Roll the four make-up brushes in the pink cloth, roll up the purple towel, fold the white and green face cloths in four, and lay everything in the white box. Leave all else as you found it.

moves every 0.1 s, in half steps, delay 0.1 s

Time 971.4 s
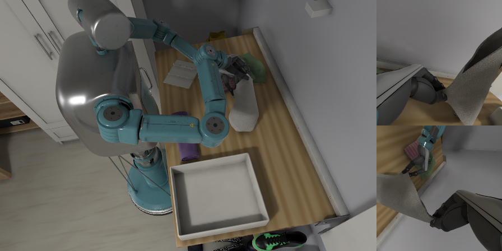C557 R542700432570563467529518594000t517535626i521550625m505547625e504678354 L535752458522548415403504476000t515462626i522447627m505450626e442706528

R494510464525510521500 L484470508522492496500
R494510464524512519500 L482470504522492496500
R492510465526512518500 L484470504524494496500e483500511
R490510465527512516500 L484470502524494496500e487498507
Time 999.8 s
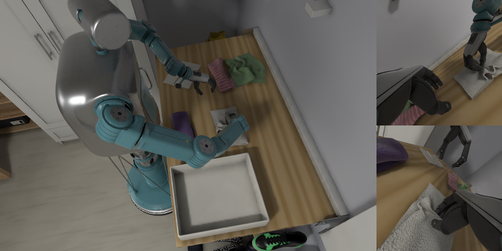C557 R527783427499600507492493599010t516537623i521561624m504563624e493704352 L501760467522597488403521490044t515483624i521424625m504423625e427709532

Rm500495498
hold
Rm500494498
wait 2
R500496500t502514495
R499490498i500490497
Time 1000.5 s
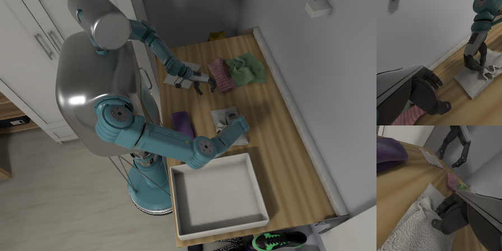C557 R527783427500600508491492599010t515537623i521561625m504562625e492704351 L501760467522597488403521490044t515483624i521424625m504423625e427710532

R499486498
R499482498t502515495
R501478497
R501472497i499490496
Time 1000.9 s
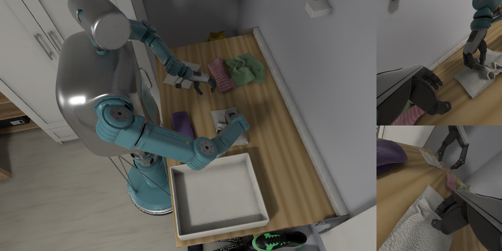C557 R527779427500600508491492599009t516537623i521561625m504562625e493702349 L501760467522597488403521490044t515483624i521424625m504423625e427709532

R499468498i499489496m501494498
R499464498
R501458497
R501454496501500502500
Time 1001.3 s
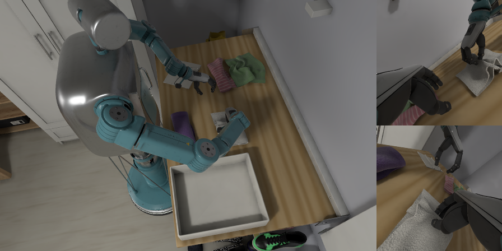C557 R527772426500600508491492599009t516537623i521560625m504562625e495698345 L501760467522597488403521490044t515483624i521424625m504423625e427709532

R501450496
R501448496m500494498e512466481
R501446496
R501448496
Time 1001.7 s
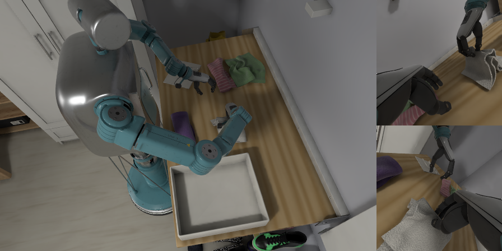C557 R528762425499600508491492599009t516537623i521560625m504562625e497691341 L501759467522597488403521490044t515483624i521424625m504423625e427709532

R501448496t502515494
R501448497
R501448497
R499454496
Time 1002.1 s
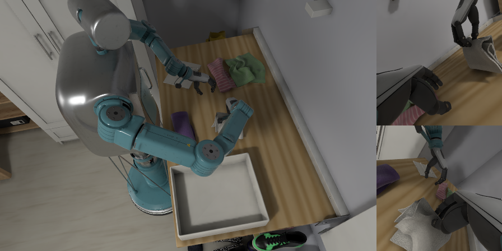C557 R527751425499600508491492599009t516537623i521560625m504561625e499686337 L501760467522597488403521490044t515483624i521424625m504423625e427709532

R501472497
R500490500
hold
hold
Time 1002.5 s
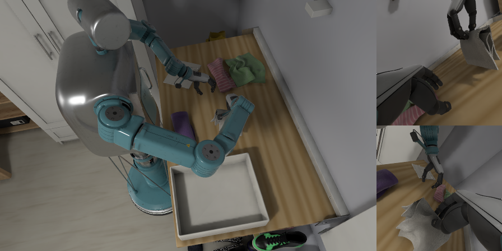C557 R528746424499600508491492599009t516537623i521560625m504561625e499684336 L501760467522597488403521490044t515483624i521424625m504423625e427709532

hold
hold
hold
hold
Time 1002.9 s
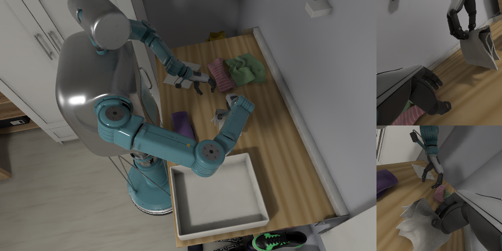C557 R528746424499600508491492599009t516537623i521560625m504561625e499684336 L501760467522597488403521490044t515483624i521424625m504423625e427709532

hold
hold
hold
hold
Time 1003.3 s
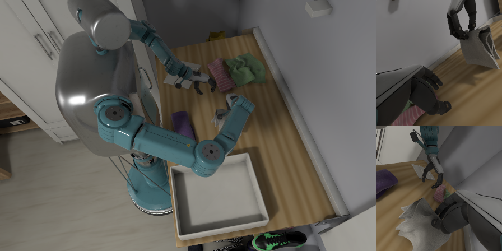C557 R528746424499600508491492599009t516537623i521560625m504561625e499684336 L501760467522597488403521490044t515483624i521424625m504423625e427709532

hold
hold
hold
hold
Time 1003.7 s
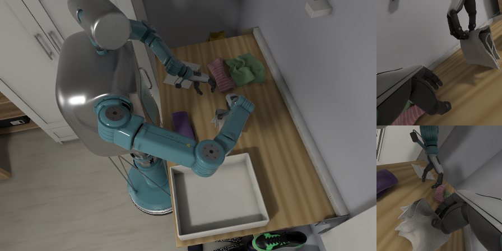C557 R528746424499600508491492599009t516537623i521560625m504561625e499684336 L501760467522597488403521490044t515483624i521424625m504423625e427709532

hold
hold
hold
hold
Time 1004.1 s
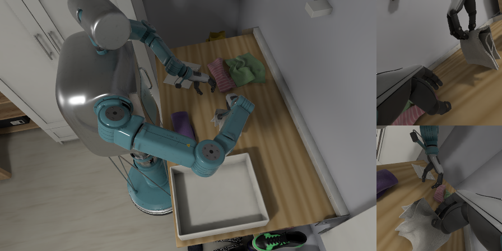C557 R528746424499600508491492599009t516537623i521560625m504561625e499684336 L501760467522597488403521490044t515483624i521424625m504423625e427709532

hold
hold
hold
hold
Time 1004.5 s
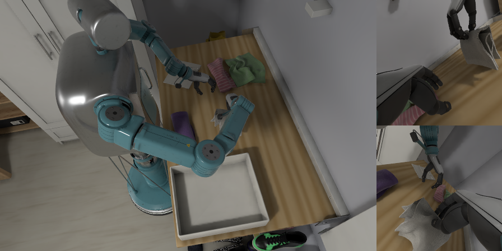C557 R528746424499600508491492599009t516537623i521560625m504561625e499684336 L501760467522597488403521490044t515483624i521424625m504423625e427709532

hold
hold
hold
hold
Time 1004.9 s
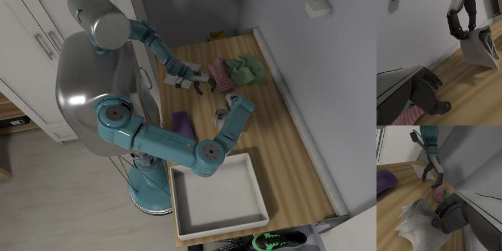C557 R528746424499600508491492599009t516537623i521560625m504561625e499684336 L501760467522597488403521490044t515483624i521424625m504423625e427709532

hold
hold
hold
hold
hold
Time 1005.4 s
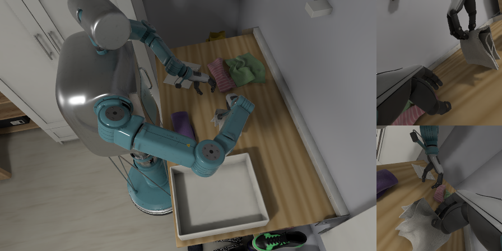C557 R528746424499600508491492599009t516537623i521560625m504561625e499684336 L501760467522597488403521490044t515483624i521424625m504423625e427709532

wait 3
R505500496500506500500
R510498492500514500500
R517496488502524499500e500486481
R521494486504530499500
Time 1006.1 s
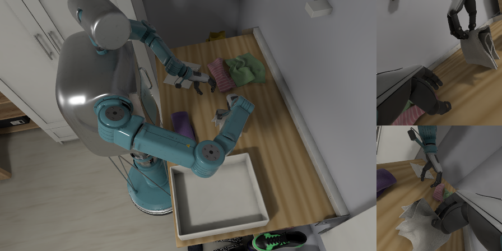C557 R530746423500600509500491600009t515537623i521560625m504561625e499683334 L501760467522597488403521490044t515483624i521424625m504423625e427710532

R522496486504534499500
R524496485502534499500
R524498485502534499500
R526496484504534499500
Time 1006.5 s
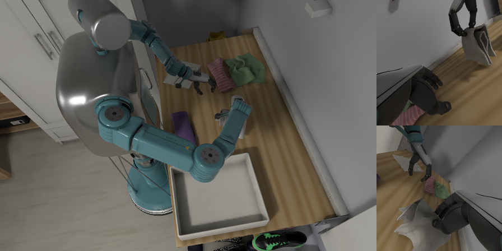C557 R534745420503599510521490597008t513537623i521560625m504562625e498680330 L501760467522597488403521490044t515483624i521424625m504423625e427710532

R526496484504534499500
R525498487504534499500
R525500487504534499500
R527500486504534499500t505516495
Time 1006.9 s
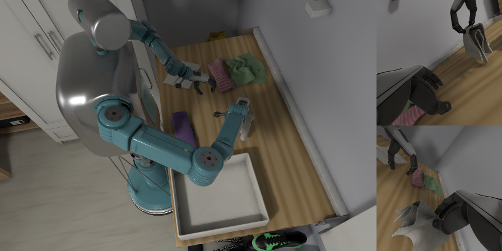C557 R539745418506599511544487589008t512537623i521559624m504562625e497681327 L501760467522597488403521490044t515483624i521424625m504423625e427710532

R528500484503534497500
R530500483505534496500e492516494
R532500482505534496500i499490497m500493498
R534502482505534496500t506516494
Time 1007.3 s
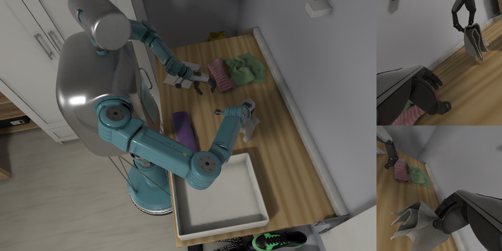C557 R547744414512599513566483573008t511538623i521559624m504562625e495684326 L501759467522597488403521490044t515483624i521424625m504423625e427710532

R533502484505534496500i499490497
R533502486502534495500t507517494m500492497
R531502487502534495500i500490496
R528504490502534495500
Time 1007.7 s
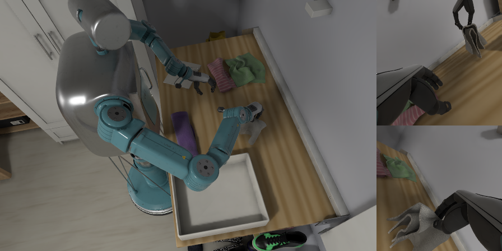C557 R553745411517598512579480557007t509538623i521558624m504561626e493690327 L501760467522597488403521490044t515483624i521424625m504423625e427710532

R526504495502534495500
R525506498502534495500
R522518503502534495500
R518530504501534496500
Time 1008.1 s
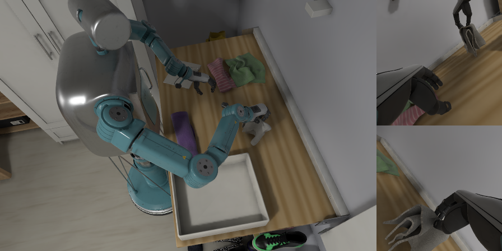C557 R559746410523597509590476536006t509537623i522557624m504561625e492696333 L501760467522597488403521490044t515483624i521424625m504423625e427710532

R505536502501528496500
R491532499500520494500
R475530496501512491500e484522502
R464526494501508491500
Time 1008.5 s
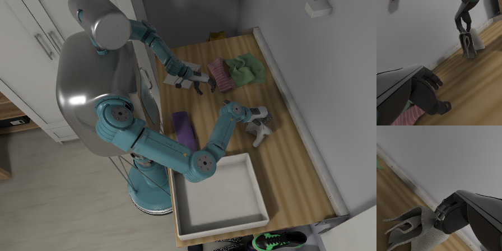C557 R559753410527596505594472519006t509538623i522557624m504561625e490702337 L501760467522597488403521490044t515483624i521424625m504423625e427709532

R459522493501504491500
R457520494501502491500
R457516494501500491500
R457516492501500491500
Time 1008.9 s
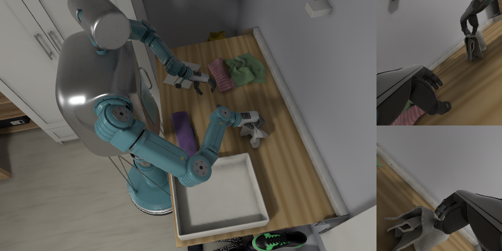C557 R551757409534594506592466517006t509538623i522557624m504561625e485707334 L501760467522597488403521490044t515483624i521424625m504423625e427709532

R459516491503500490500
R459516491503500490500
R461518493501500491500t508517494e480514486
R462522495501500491500
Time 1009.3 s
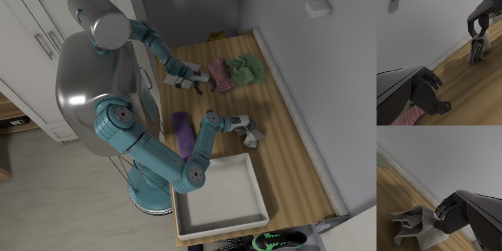C557 R542760407540591507590459516006t509538623i522557624m504561626e480710330 L501760467522597488403521490044t515483624i521424625m504423625e427709532

R464526494501500491500
R464526494501500491500
R466528493501500491500
R466530495501500491500
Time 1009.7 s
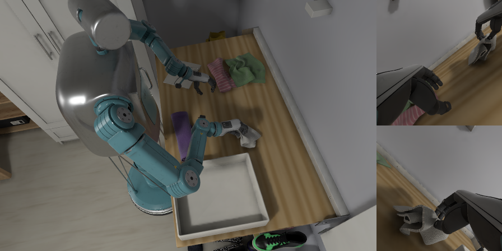C557 R535765406546588508587453516006t509538623i522557624m504561626e475714329 L501760467522597488403521490044t515483624i521424625m504423625e427710532

R468532494503500490500
R468532494502500489500
R468532494502500489500e480516503
R469534496502500489500
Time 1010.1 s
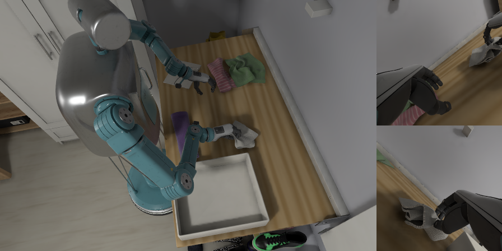C557 R529772404552585509583447515006t509538623i522557624m504561626e469718329 L501760467522597488403521490044t515483624i521424625m504423625e427710532

R473534495501500491500
R473534495500500494500
R477526495501500496500
R484520497
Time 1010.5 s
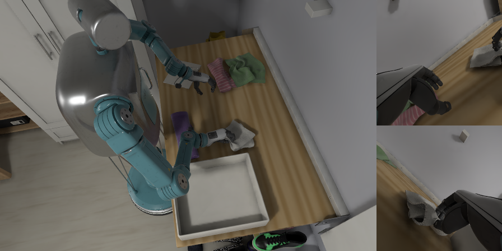C557 R523778403557581510580442515006t509538623i522557624m504560625e465721330 L501760467522597488403521490044t515483624i521424625m504423625e427710532

R491510499
hold
hold
hold
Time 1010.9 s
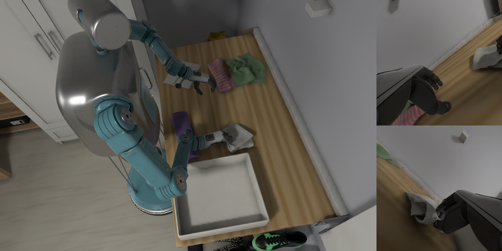C557 R521780403558581510580441515006t509538623i522557624m504560625e464722330 L501760467522597488403521490044t515483624i521424625m504423625e427710532

R503492501
R504484501
R506476500502502499500
R509470501
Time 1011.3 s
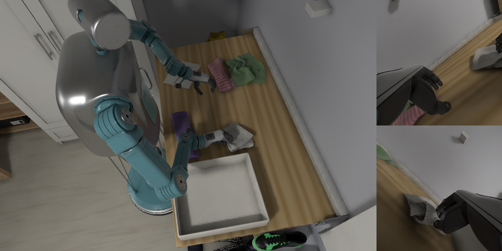C557 R522777403558581510580441514006t509538623i522557624m504560625e465721329 L501760467522597488403521490044t515483624i521424625m504423625e427710532

R511466502
R513466502e515488495
R514468503500502500500
R516468503499504498500
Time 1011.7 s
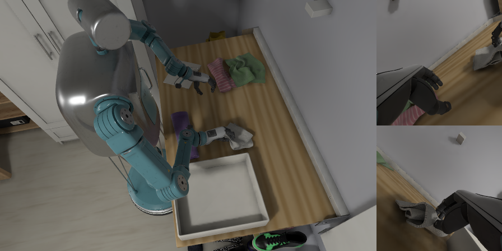C557 R525770404558581510580441513006t509538623i522557624m504560625e467719328 L501760467522597488403521490044t515483624i521424625m504423625e427710532

R516468503501506497500
R516470503501506497500
R518470504501506497500
R520470503501506496500
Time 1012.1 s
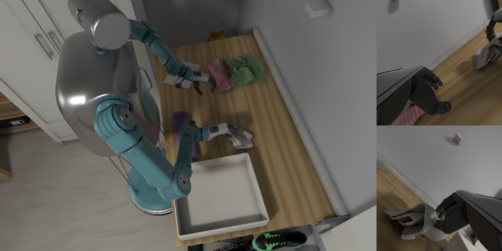C557 R528764404560580508579440510006t509538623i522557624m504560625e469718328 L501760467522597488403521490044t515483624i521424625m504423625e427710532

R519470506501506496500
R518470504
R520472503501504497500e517492507
R520472503501504496500
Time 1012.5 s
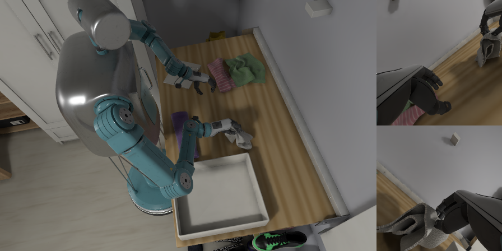C557 R532758405562578506578438507005t509538623i522557624m504560625e471717330 L501760467522597488403521490044t515483624i521424625m504423625e427710532

R521472505501504496500
R520472503501506496500
R520472503501506496500
R521472505501504496500
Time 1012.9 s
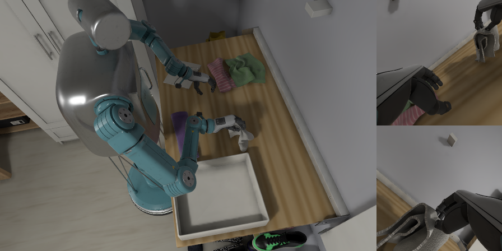C557 R537751406565576504576435504005t509538623i522557624m504560625e474717332 L501760467522597488403521490044t515483624i521424625m504423625e427710532

R523472505501504496500
R523474505501504496500
R518480502
R513486502499502498500
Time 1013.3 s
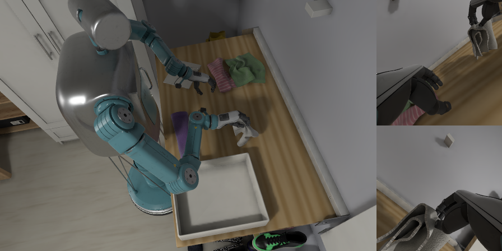C557 R542747407566575503575434503005t509538623i522557624m504560625e476716333 L501760467522597488403521490044t515483624i521424625m504423625e427710532

R507492502
hold
hold
hold
